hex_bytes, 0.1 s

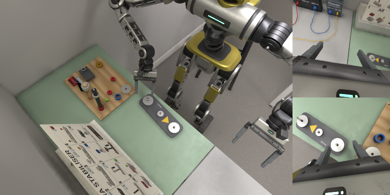R -3 936 554, -5 85 -53, -100 0 8, 70. L 376 758 200, -49 72 -49, -70 1 72, 110. Base. Camera 1004, 1 87 49, 100 -1 0

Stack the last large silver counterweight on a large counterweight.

75A9147977A48068925C4800800800800800800000800800800
